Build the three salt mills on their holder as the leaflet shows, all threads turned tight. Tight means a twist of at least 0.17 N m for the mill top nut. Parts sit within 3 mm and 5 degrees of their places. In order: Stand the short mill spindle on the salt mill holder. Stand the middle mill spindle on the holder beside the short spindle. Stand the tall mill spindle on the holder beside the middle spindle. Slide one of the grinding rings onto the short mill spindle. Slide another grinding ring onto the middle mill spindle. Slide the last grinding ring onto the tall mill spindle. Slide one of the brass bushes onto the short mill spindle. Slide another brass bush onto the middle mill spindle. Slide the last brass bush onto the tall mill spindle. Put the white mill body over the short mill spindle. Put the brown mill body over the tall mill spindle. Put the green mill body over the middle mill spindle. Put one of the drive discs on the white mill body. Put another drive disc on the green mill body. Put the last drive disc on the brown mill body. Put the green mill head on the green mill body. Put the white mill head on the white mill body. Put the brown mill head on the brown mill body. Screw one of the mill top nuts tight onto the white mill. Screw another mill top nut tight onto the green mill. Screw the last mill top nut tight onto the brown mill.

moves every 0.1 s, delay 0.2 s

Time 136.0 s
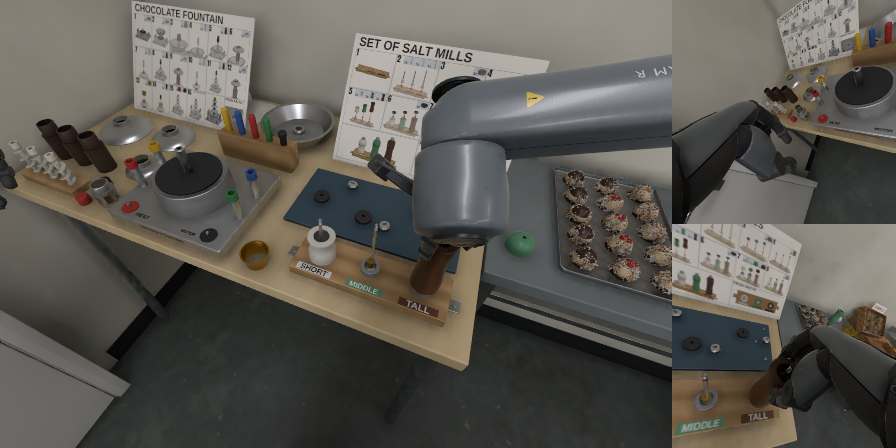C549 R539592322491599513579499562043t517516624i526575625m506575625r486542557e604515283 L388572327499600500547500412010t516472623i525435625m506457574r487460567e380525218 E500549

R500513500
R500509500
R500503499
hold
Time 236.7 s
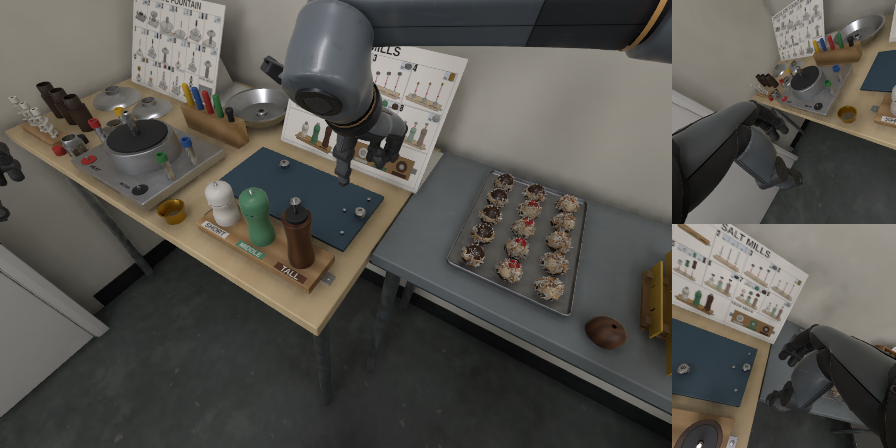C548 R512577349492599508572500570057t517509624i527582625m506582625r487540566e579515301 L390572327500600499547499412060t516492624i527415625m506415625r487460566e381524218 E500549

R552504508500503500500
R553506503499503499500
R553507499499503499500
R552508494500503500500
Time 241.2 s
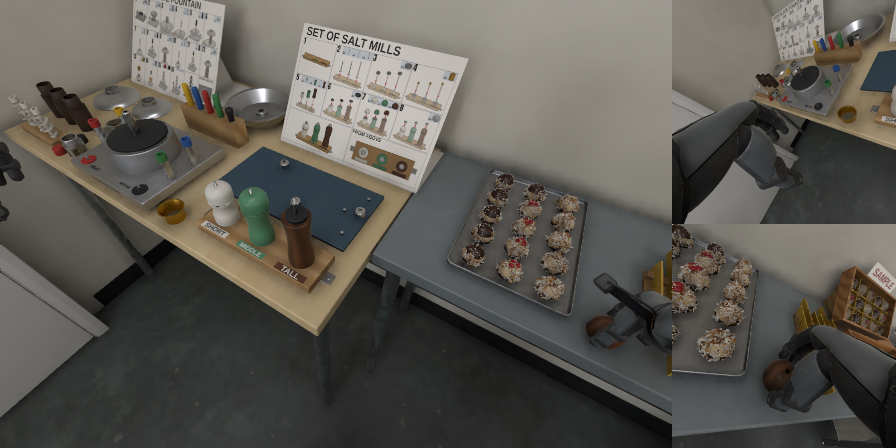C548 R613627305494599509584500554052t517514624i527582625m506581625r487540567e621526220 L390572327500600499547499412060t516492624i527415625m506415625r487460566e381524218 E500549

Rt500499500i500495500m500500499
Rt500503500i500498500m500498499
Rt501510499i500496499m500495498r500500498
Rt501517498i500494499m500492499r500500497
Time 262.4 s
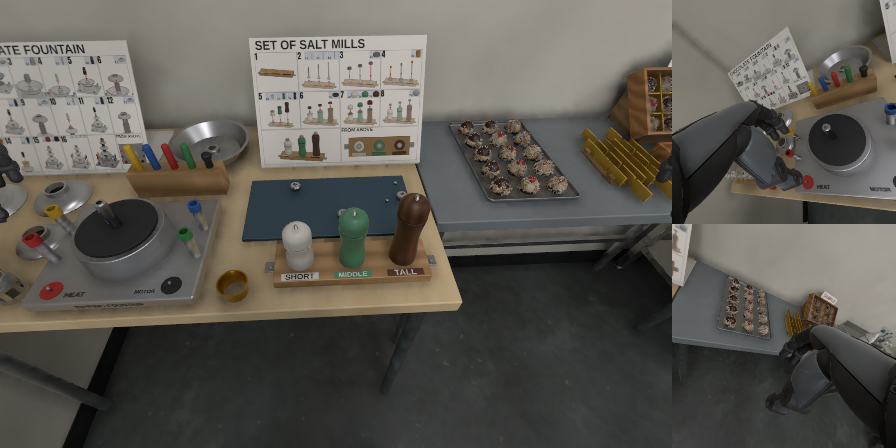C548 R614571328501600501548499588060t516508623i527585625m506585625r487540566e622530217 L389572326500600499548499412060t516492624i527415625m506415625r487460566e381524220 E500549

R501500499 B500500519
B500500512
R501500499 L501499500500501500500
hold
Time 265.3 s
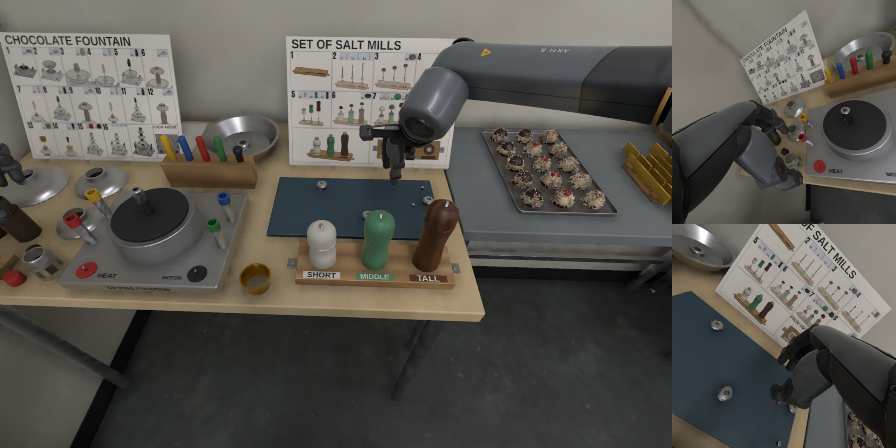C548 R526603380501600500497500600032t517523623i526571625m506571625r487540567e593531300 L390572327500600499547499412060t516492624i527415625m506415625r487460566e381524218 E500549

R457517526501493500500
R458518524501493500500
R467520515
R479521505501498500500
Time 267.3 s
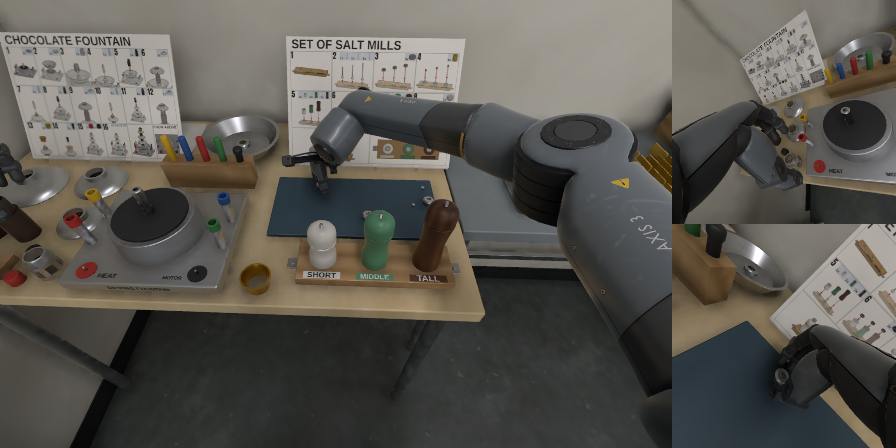C548 R490625394500600501481499598030t517524623i526570625m506569625r487540567e559551313 L390572327500600499547499412060t516492624i527415625m506415625r487460566e381524218 E500549

Rt500503500i500495500m500494500
Rt500503500i500495500m500494500
Rt500499500i500495500m500500499
Rt500504499i500499499m500498498
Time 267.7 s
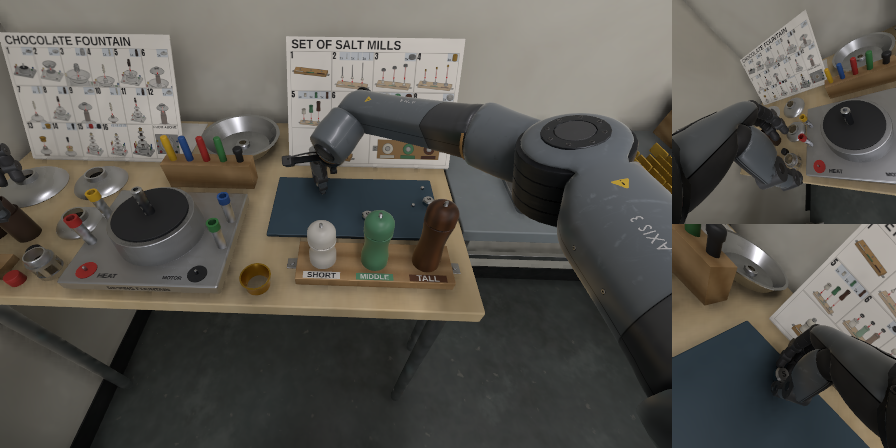C548 R490625394500600501481499598020t517528624i525564625m506563625r487540567e558551313 L390572327500600499547499412060t516492624i527415625m506415625r487460566e381524218 E500549

Rt501510498i500497499m500495498r500500498
Rt502515496i500496498m500493498r500500497
R501498500t501511497m500495498
R501488499t501511497i500495499m500494498r500500497
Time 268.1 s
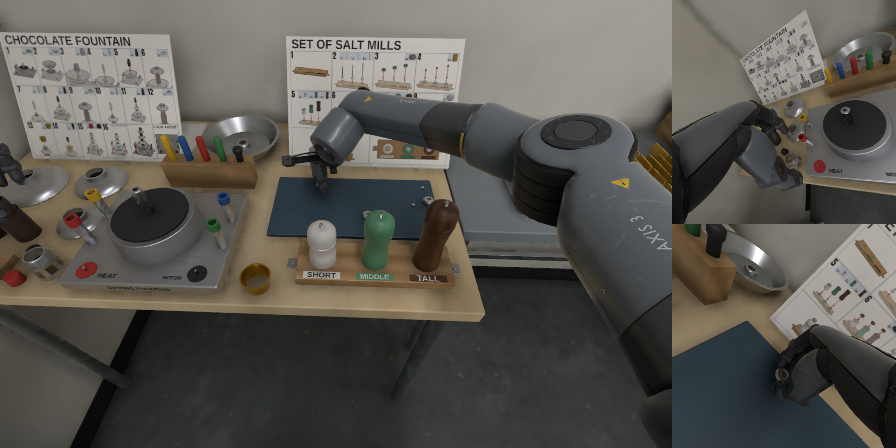C548 R490625394500600501481499598018t517528623i525563625m506562625r487540566e558551313 L390572327500600499547499412060t516492624i527415625m506415625r487460566e381524218 E500549

R500477496500499500500r500500497
R500471483500495500500r500500497
R501470468500492500500
R503471458500490500500i500494498m500493497r500500497
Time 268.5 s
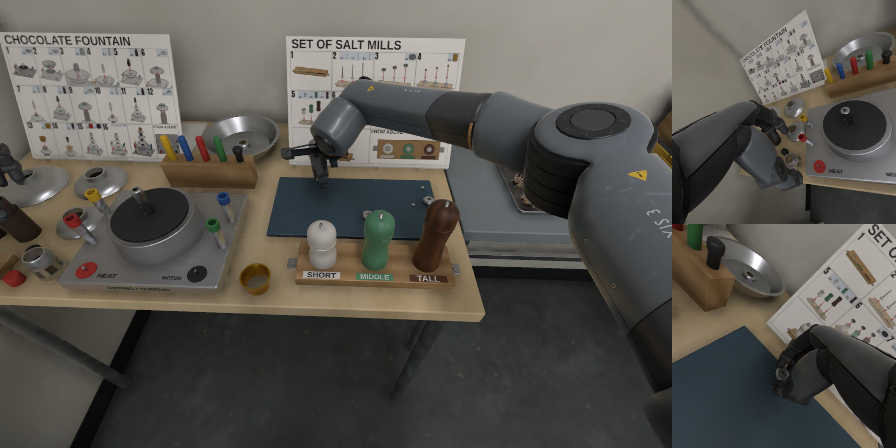C548 R490619393500600502480498598017t517529623i525563625m506562625r487540562e560548312 L390572327500600499547499412060t516492624i527415625m506415625r487460566e381524218 E500549

R502473454499488500500t501513497i499493498
R502474452499487500500t501514496m500492497r500501497
R502475452499487499500t501515496i499493498
R502475451499488499500
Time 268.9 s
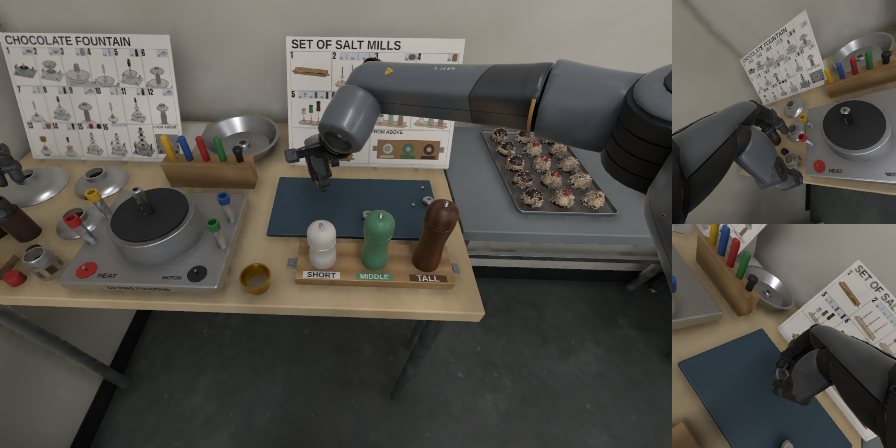C548 R491607375500600502464498593017t517529623i525563625m506561625r487540559e574537310 L390572327500600499547499412060t516492624i527415625m506415625r487460566e381524218 E500549

R501475451499488500500r500501499e524481484
R501476451499487500500e521483484
R501479453499488500500e519487485
R501491464499491500500
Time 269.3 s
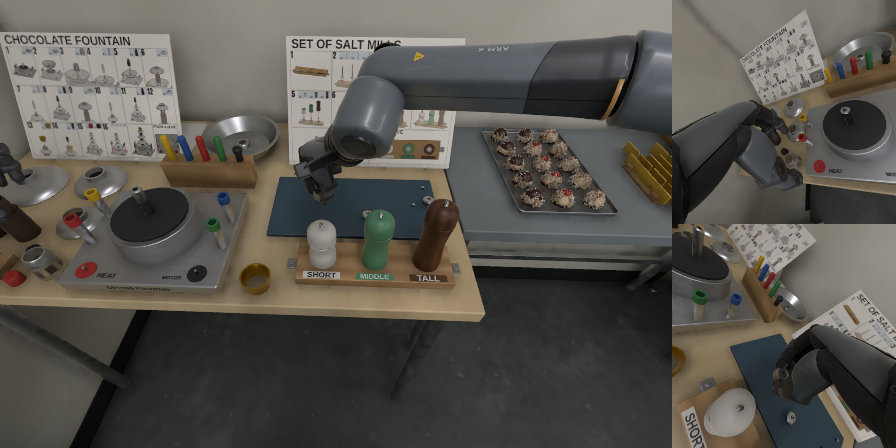C548 R492596353500600503448498585017t517529623i525563625m506561625r487542557e586528303 L390572327500600499547499412060t516492624i527415625m506415625r487460566e381524218 E500549

R501503478499494500500
R500506490
R500503498
hold
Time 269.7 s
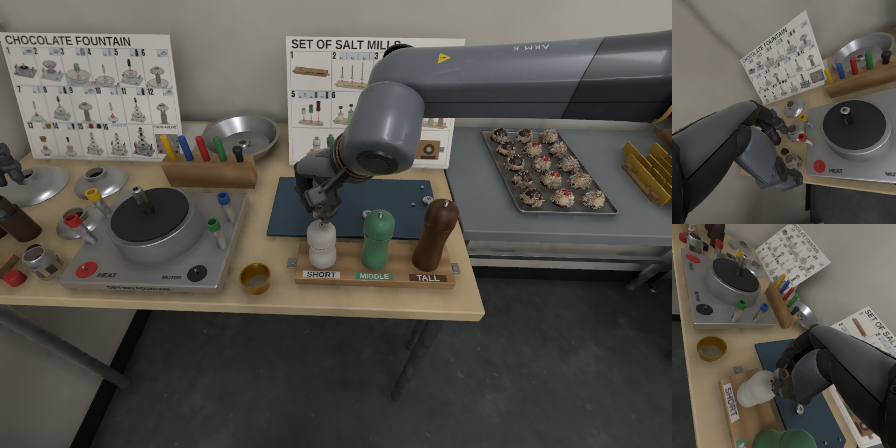C548 R493594340500600502438498579017t517529623i525563625m506561625r487542557e592525299 L390572327500600499547499412060t516492624i527415625m506415625r487460566e381524219 E500549

R500500500499500500500
hold
hold
R501503499
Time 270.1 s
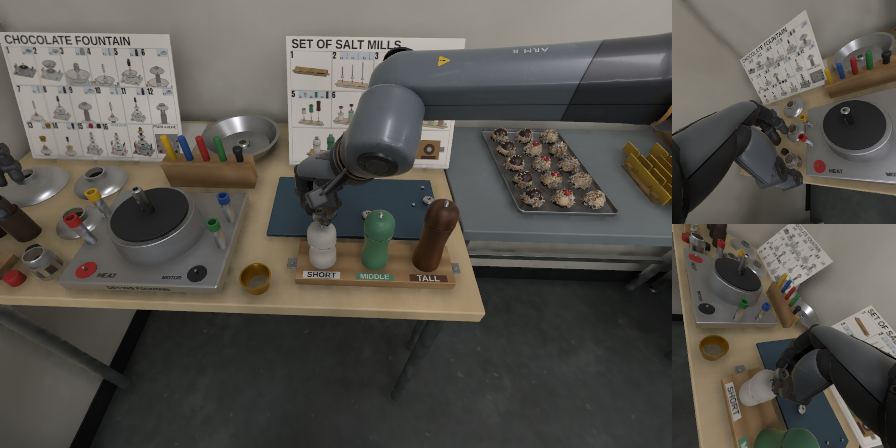C548 R493594340500600501438499579017t517529623i525563625m506561625r487542557e593526298 L390572327500600499547499412060t516492624i527415625m506415625r487460566e381524218 E500549

R502507497499500500500
R502508498
R501507499
R500504500
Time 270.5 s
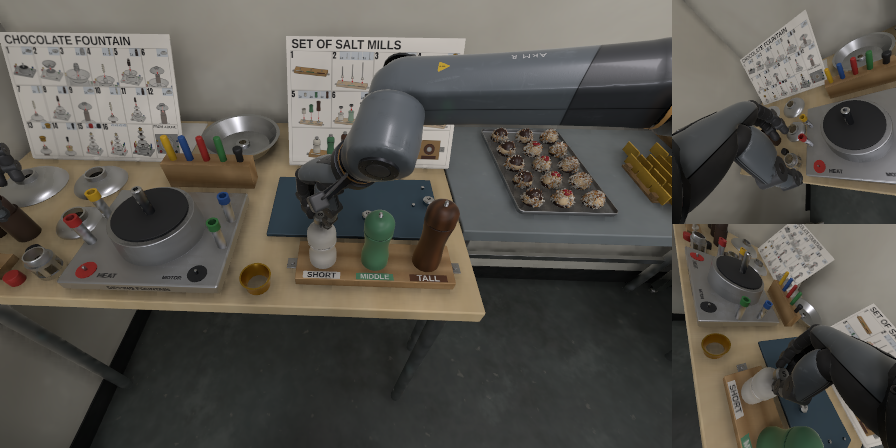C548 R493596339500600500438500579017t517529623i525563625m506561625r487542557e593526298 L390572327500600499547499412060t516492624i527415625m506415625r487460566e381524218 E500549

hold
hold
hold
Rt501513497m500493497r500501500
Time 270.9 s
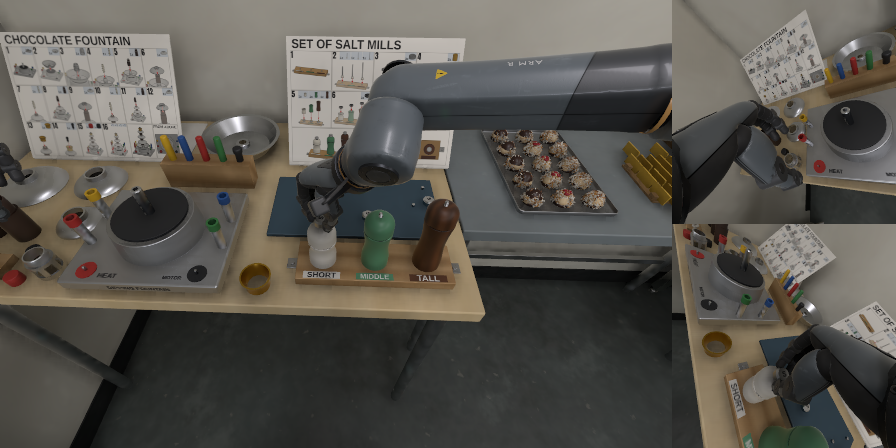C548 R493598339500600500438500579017t517529623i525563625m506561625r487542557e593527299 L390572327500600499547499412060t516492624i527415625m506415625r487460566e381524218 E500549

R500501500500503500500t501511497i500494498
R499501499500520500500t501510498i500495499m500494498e489497506
R499500499500539500500t501509498i500496499m500495498
R498499500500549500500t501508498
R497499500500552499500m500496499
R497500500500554499500t501507498i500497499 L499500500
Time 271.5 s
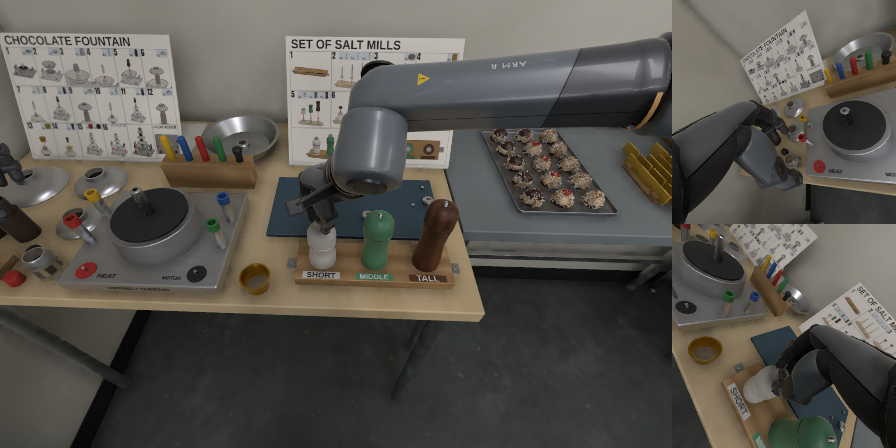C548 R493598339499600500464500593017t516529624i525563625m506561625r486543557e588526301 L390572327500600499547499412060t516492624i527415625m506415625r487460566e380524218 E500549

R498500500500554499500
R498500500500554499500
R498500500499554499500t502508498e453506507
R499500500499554499500t502509498e454494500
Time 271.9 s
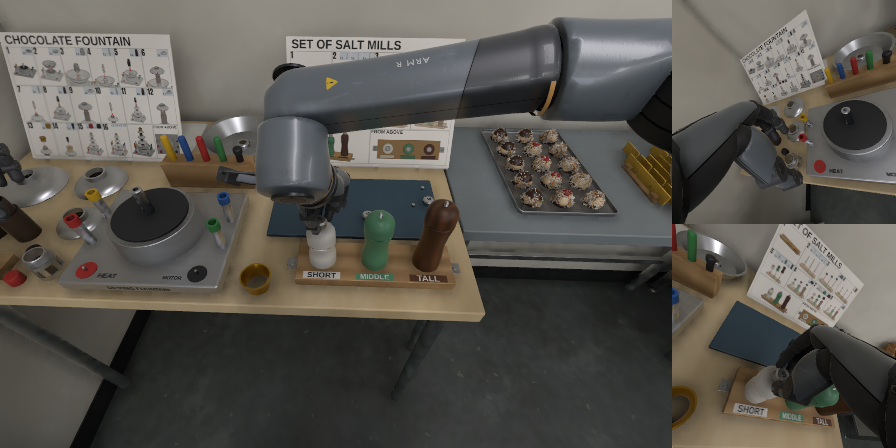C548 R493598340499600500541500591018t516528623i525562625m506562625r486543557e568525308 L390572327500600499547499412060t516492624i527415625m506415625r487460566e381524218 E500549

R499500501499554499500t502510498i500496499m500495498e455486495
R499500501500554499500e458485492
R500499501500554500500e468496495
R500499502500554500500t501509498e479507498
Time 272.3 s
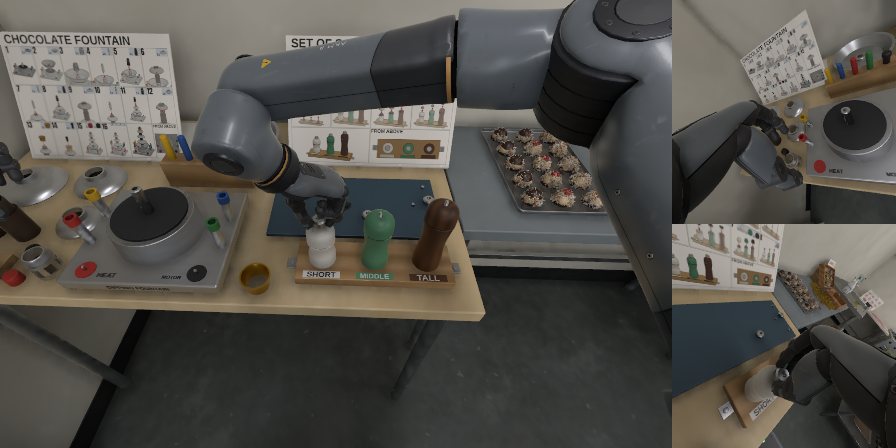C548 R492598340500600499594500533017t517529623i525563624m506562625r486543557e549523309 L390572327500600499547499412060t516492624i527415625m506415625r487460566e381524218 E500549

R501500502499554500500t501508498e490514502 L501500500
R501500502500554501500i500496499
R502500501500554501500 L501500500
R502500501499554500500
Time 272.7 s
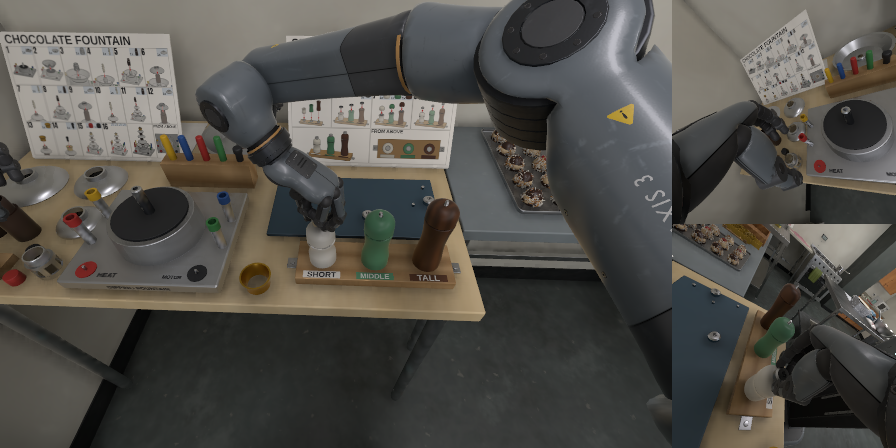C548 R493598340500600500589500455017t516529624i525563625m506562625r486543557e539525308 L390572327500600499547499412060t516492624i527415625m506415625r487460566e381524218 E500549

R502500501499554500500t502507498m500496498
R502500500500554501500e537504504
R502500500500555501500
R502500500499555501500t501510498m500495499
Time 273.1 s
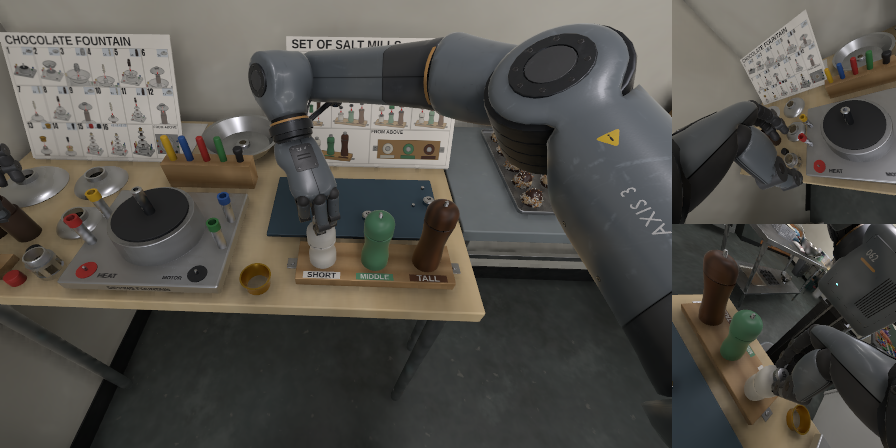C548 R493598341500600500530500404018t516529624i525563625m506562625r486543557e547533311 L390572327500600499547499412060t516492624i527415625m506415625r487460566e381524218 E500549

R502500500499554501500t501511497i500495498m500494498
R502500499500554501500
R502500499500555501500
R501500499500555501500t502511497
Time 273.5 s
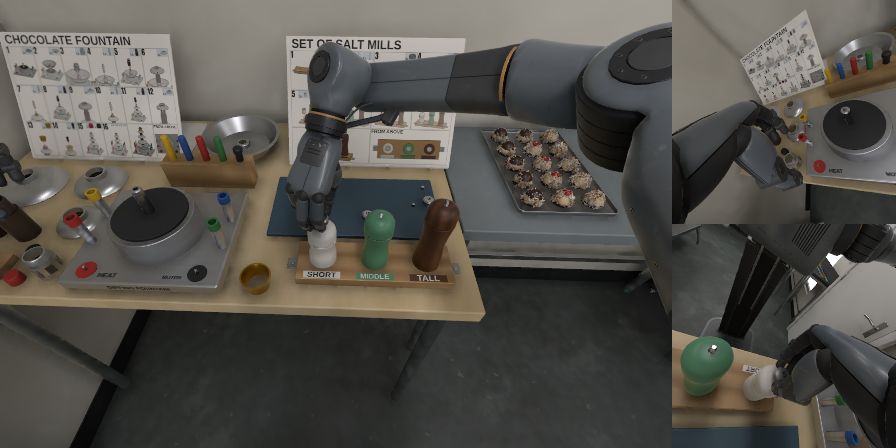C548 R493598340500600500451500413017t517529623i525563624m506562625r486543557e566531310 L390572327500600499547499412060t516492624i527415625m506415625r487460566e381524218 E500549

R501499499500554501500t502512497i500494499
R500499498500554501500t502513497m500493498
R500499498500553501500
R500499499500536501500t502512497
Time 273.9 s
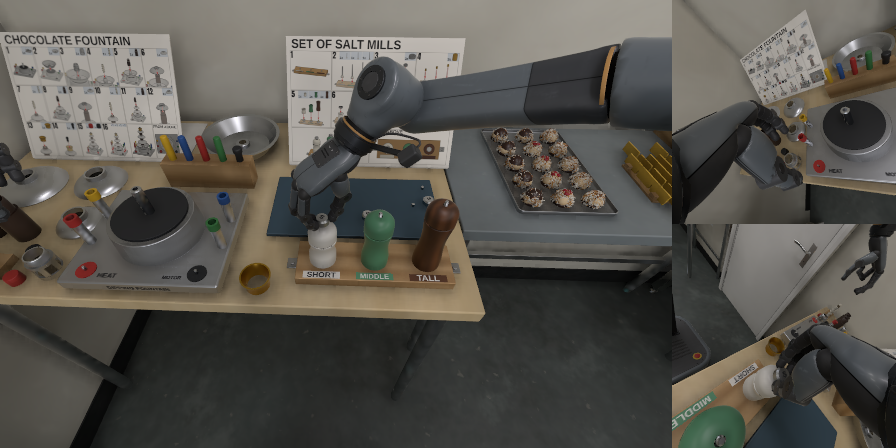C548 R494598340500600500403500475017t517529623i525563624m506562625r486543557e585524302 L390572327500600499547499412060t516492624i527415625m506415625r487460566e381524218 E500549

R500499499500514501500t502511497i500495498m500494497
R499499500500503501500t502509498i500495499m500495498
Rt501508498i500496499
R501499500
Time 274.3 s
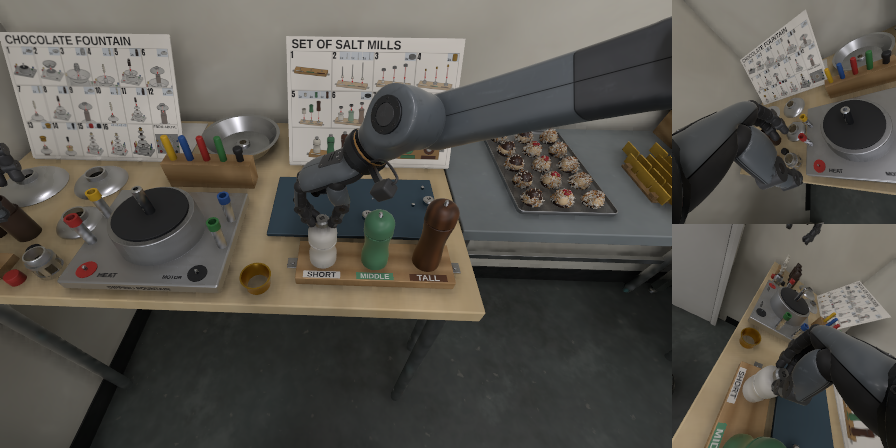C548 R494598340499600500404499527017t517529623i525563625m506562625r486543557e587513296 L390572327500600499547499412060t516492624i527415625m506415625r487460566e381524219 E500549

Rt501507499i500496499m500496499
R500501500t500503499i500498499m500498499
R498502500t500499500i500501500m500500499
Rm500501500 L500500500
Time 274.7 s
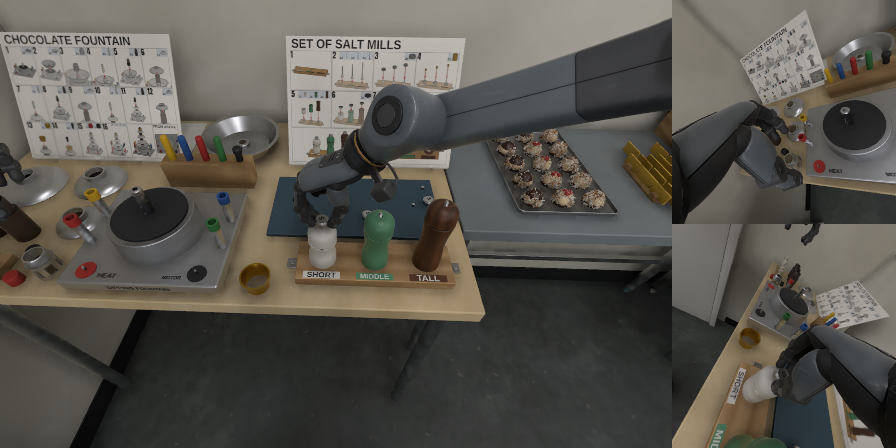C548 R494598339499600500404499527018t517529624i525563625m506562625r486543557e587513296 L390572327500600499547499412060t516492624i527415625m506415625r487460566e381524218 E500549

R499501500500498500500t500499500i500502500m500502500
R500501500500481499500t500498500i500503500m500503500
R501501500500461499500t500496500i500505500m500505500
R502501501500450500500t500495500i501506500m500508500r500499504
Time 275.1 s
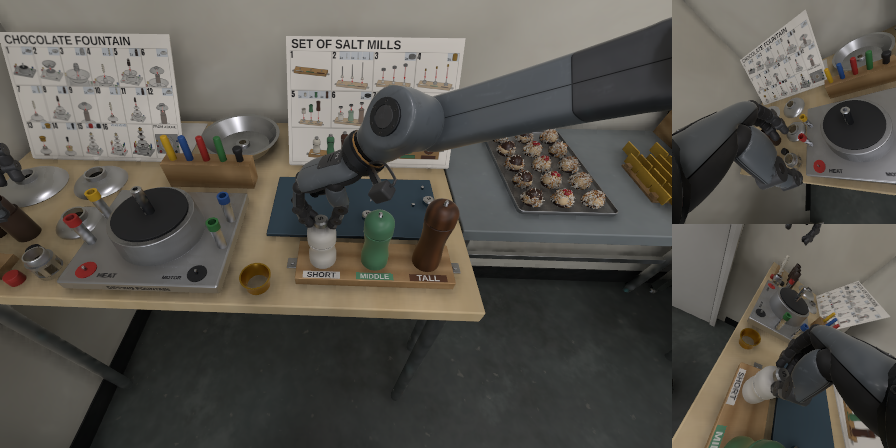C548 R493598340499600500404499526021t517527624i525564625m506563625r486543557e587514297 L390572327500600499547499412060t516492624i527415625m506415625r487460566e381524218 E500549

R501501501500447501500t500497500i500504500m500506500r500497506e476527521
R500500501500446500500t500499500r500498507
R499499500500446500500r500499505
R498500500500446500500r500500504
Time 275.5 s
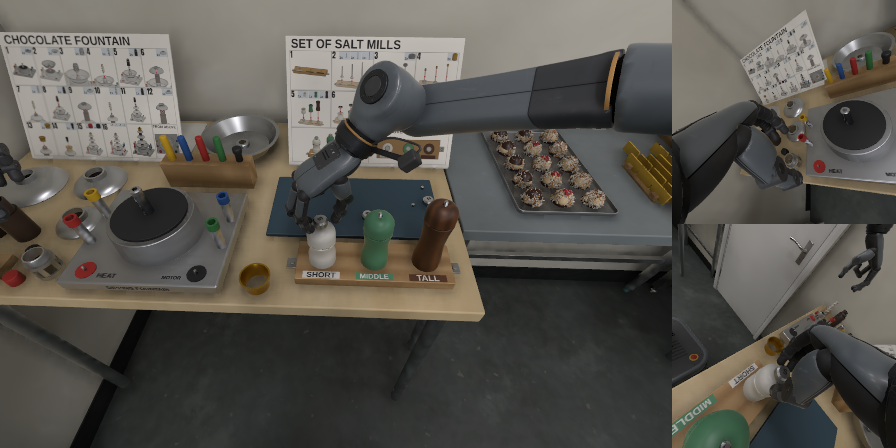C548 R493599340499600500408499460032t517522624i526570625m506570625r487541560e583527304 L390572327500600499547499412060t516492624i527415625m506415625r487460566e380524218 E500549

R499500500500446499500
R500500501500446499500
R500499501501447499500
R499499500501447499500
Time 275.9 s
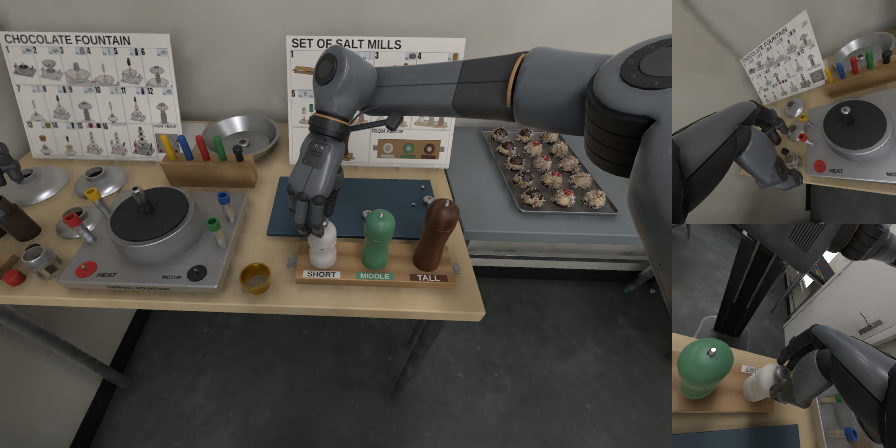C548 R494598340498600500466499406032t517522624i526571625m506571625r487540566e564534311 L390572327500600499547499412060t516492624i527415625m506415625r487460566e381524218 E500549

R499499500501446499500e462490496
R499500500501446499500
R499499500502446499500m500499500
R499499500502446499500
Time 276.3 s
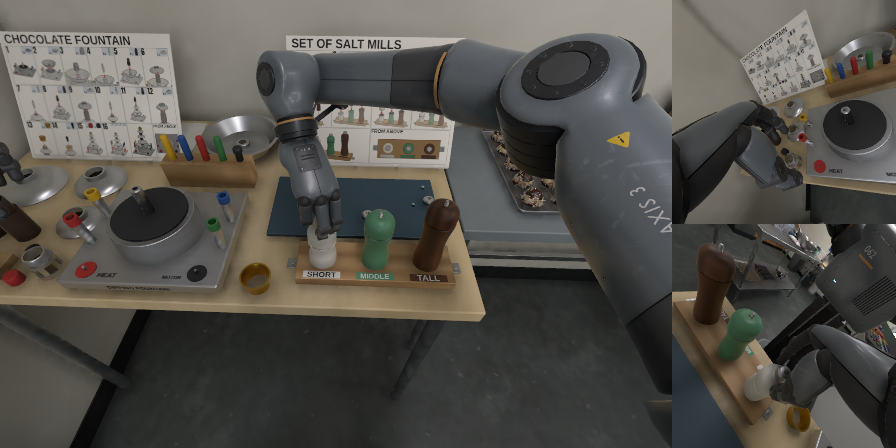C548 R493599340498600499544500410032t517522624i526571625m506571625r487540566e546533311 L390572327500600499547499412060t516492624i527415625m506415625r487460566e381524218 E500549

R499499500501446499500 L501499500
R499499500501446500500
R499499500501446500500e508471491
R499499499501447500500
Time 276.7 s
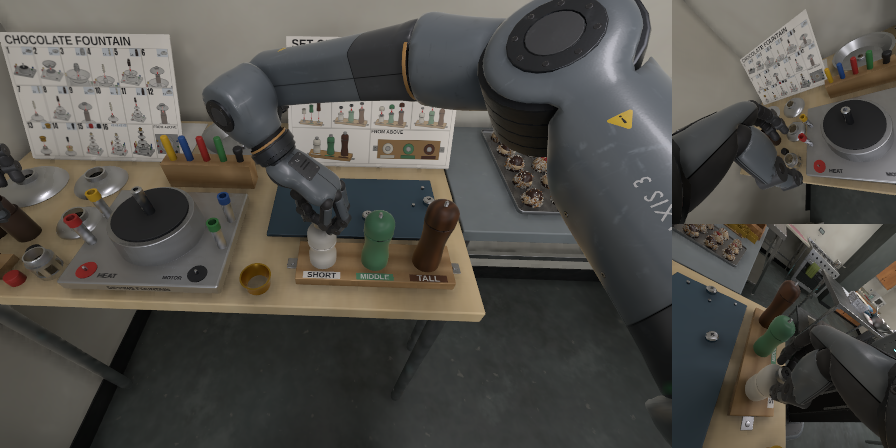C548 R493599340499600499595501470032t517522624i526571625m506570625r487540566e541525308 L390572327500600499547499412060t516492624i527415625m506415625r487460566e381524218 E500549

R500499499501447500500
R500499499501447500500
R500499499500447500500
R500499499500447500500
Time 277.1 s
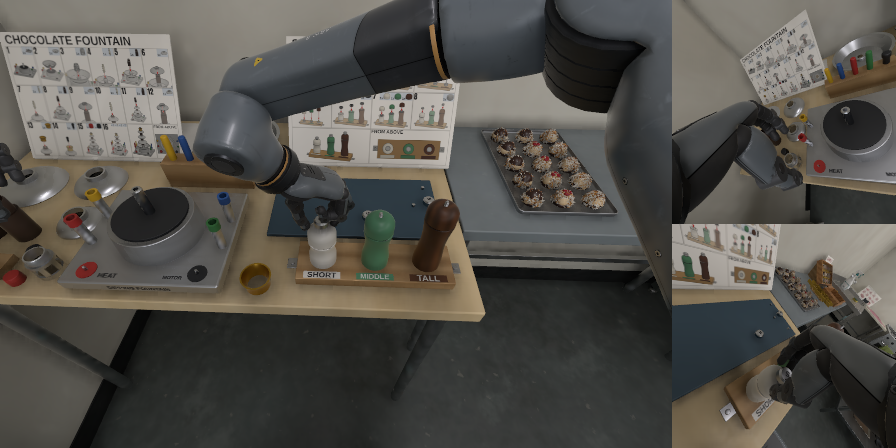C548 R493599341499600500587501549032t517522624i526571625m506570625r487540566e547513305 L390572327500600499547499412060t516492624i527415625m506415625r487460566e381524218 E500549

R501500498500447500500e542490490
R501500498500447501500
R501500499500448501500
R501500500500452501500 L500500500
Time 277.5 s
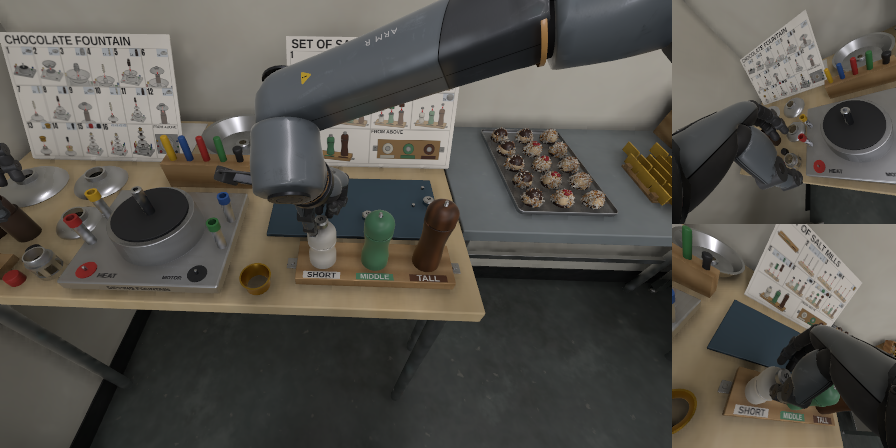C548 R492599340500600500524500597032t517522624i526571625m506570625r487540566e563507301 L390572327500600499547499412060t516492624i527415625m506415625r487460566e381524218 E500549

R502500500500456501500e534508491 L500500500
R502500500500464501500
R501500501500481501500
R500500502
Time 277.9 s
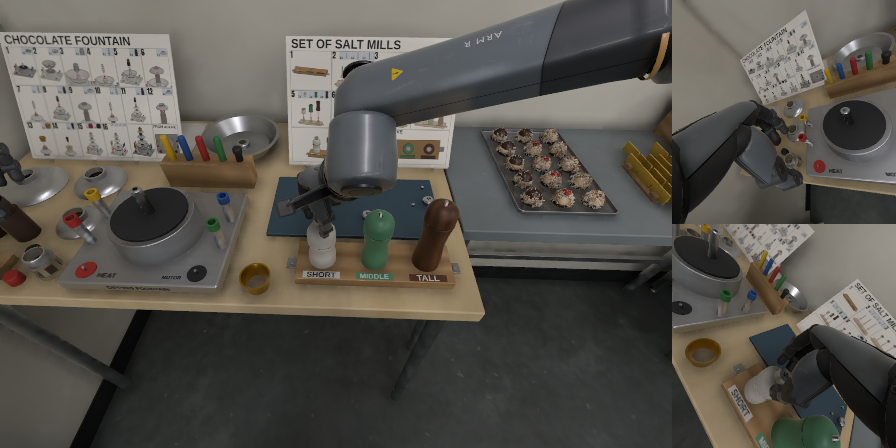C548 R492599339500600500452500588032t517522624i526571625m506570625r487540566e581510297 L390572327500600499547499412060t516492624i527415625m506415625r487460566e380524218 E500549

R500500501499500501500
hold
hold
R500501500t500504500i500496500m500495500
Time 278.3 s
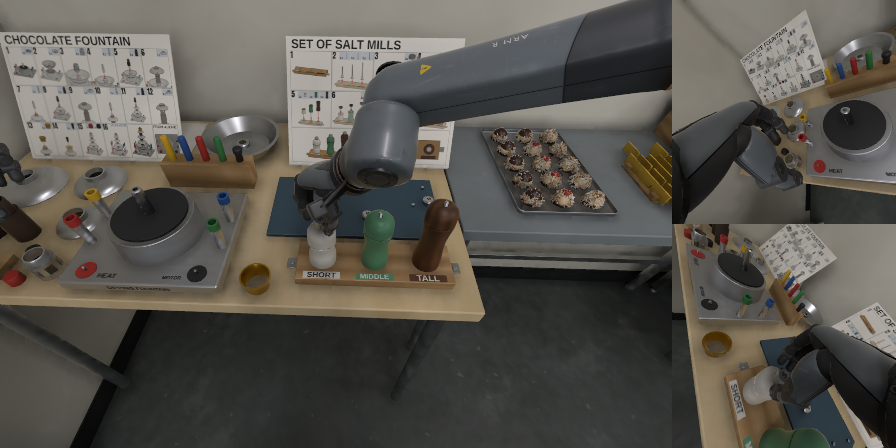C548 R493598339500600500438499578032t517522624i526571625m506570625r487540566e585512297 L390572327500600499547499412060t516492624i527415625m506415625r487460566e381524218 E500549

Rt500505500i500495500m500494500
R500501501t500505500i500495500m500494500
Rt500505500i500495500m500495500
R500500500500501500500t500502499i500499499m500498499
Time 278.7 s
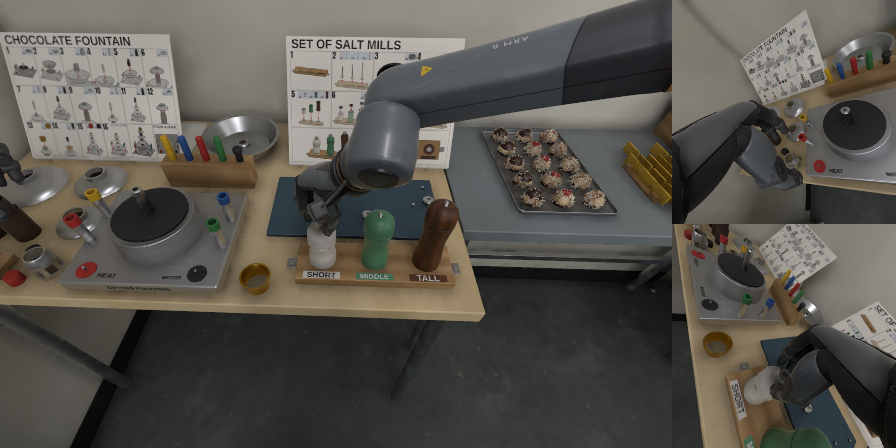C548 R493599339499600500438499578026t517525624i525568625m506566625r487540566e585513297 L390572327500600499547499412060t516492624i527415625m506415625r487460566e381524218 E500549

Rt501510498i500496499m500496498r500500499
Rt501516495i500494498m500493496r500500497
R500500500500503500500t502517495i499493498m500492496
R500500500500518500500r500500497
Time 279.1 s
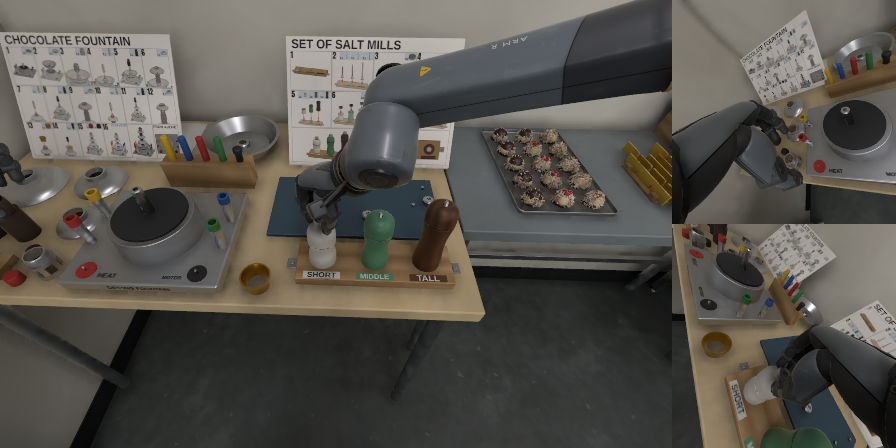C548 R493599340499600500439499579020t517528623i525564624m506563625r487540566e585513297 L390572327500600499547499412060t516492624i527415625m506415625r487460566e381524218 E500549

R499500500500535500500t502516495i499492498m500490497r500500497
R498499500500545499500t501514496i499493498m500492497
R498499501499550499500t501515496i499492498m500491497r500500497
R498500502500553499500t502517495
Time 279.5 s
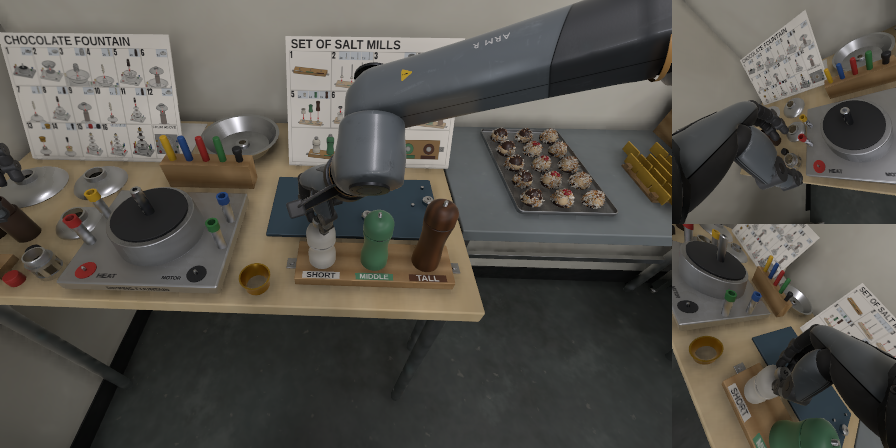C548 R493599339499600500461500592017t517530623i525563624m506563624r487540562e579509298 L390572327500600499547499412060t516492624i527415625m506415625r487460566e380524218 E500549

R499500502500554499500t502517495r500501497
R500500501500554499500t502516495i499494498
R500500501500555499500t502515496m500492497r500501498
R500500501499555499500t502514496m500493497r500501498
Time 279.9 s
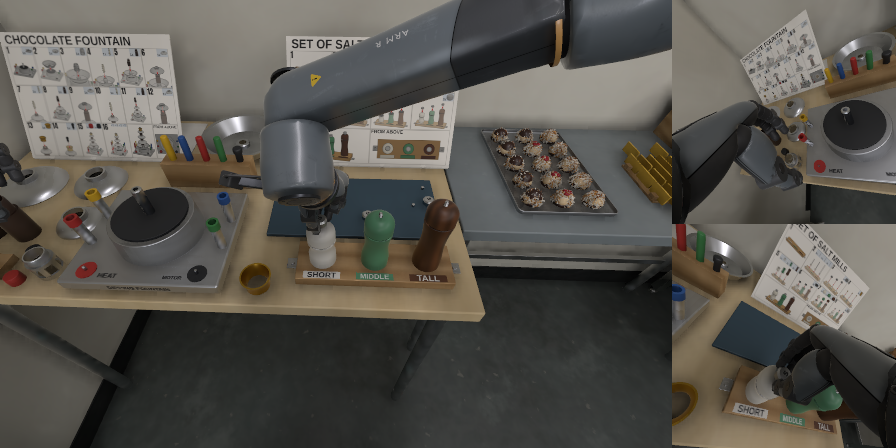C548 R492599340499600500537501593017t516530623i525562624m506562624r487541559e560508302 L390572327500600499547499412060t516492624i527415625m506415625r487460566e381524218 E500549

R501500501499554500500t502513496i500495498e470519507
R501500500500554500500r500501499
R501500500499554500500m500493498 L501500500
R501500500499554500500
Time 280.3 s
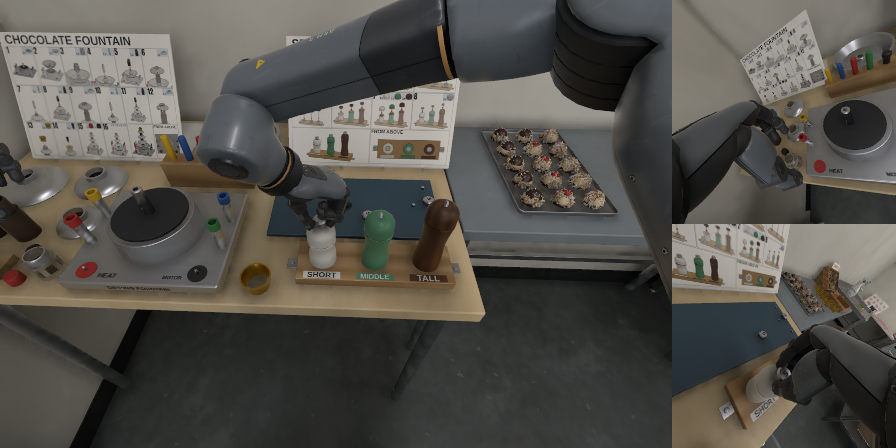C548 R493599340499600500593501537017t516529623i525562624m506562624r487542557e546515305 L390572327500600499547499412060t516492624i527415625m506415625r487460566e381524218 E500549

R501501501499553500500t502515496i499493499
R502501500499553500500
R502501500500554500500
R502501500500554500500
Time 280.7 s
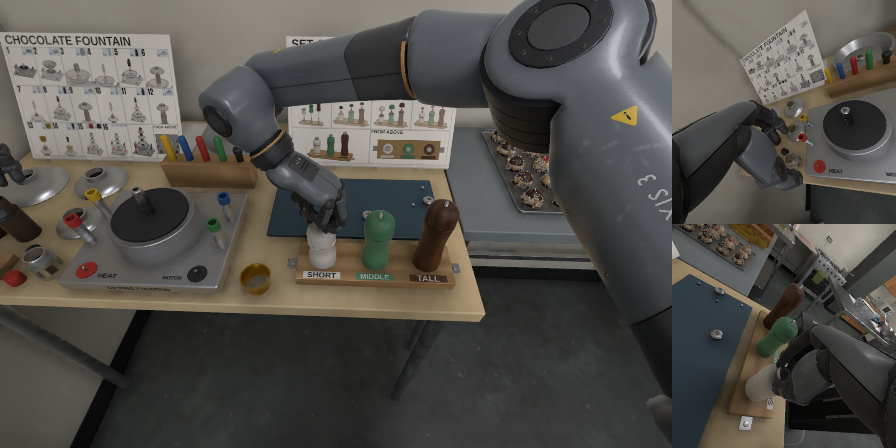C548 R493599340499600500591501458017t517530623i525563624m506563625r486543556e541527309 L390572327500600499547499412060t516492624i527415625m506415625r487460566e381524218 E500549

R502501500499553500500t502512497i500494498e525512505
R501501500499553501500t502511497i500495498m500494497
R501501500500554501500t502510497
R501501500500554501500i500496499m500495498
